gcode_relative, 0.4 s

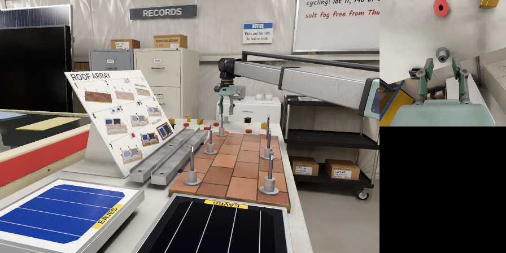R 572 874 937, 0 0 -100, 0 100 0, 44. Base. Camera -613 271 1157, 80 56 -22, 57 -82 0

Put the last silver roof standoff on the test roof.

G91 G1 X0.1 Y0.0 Z-16.8
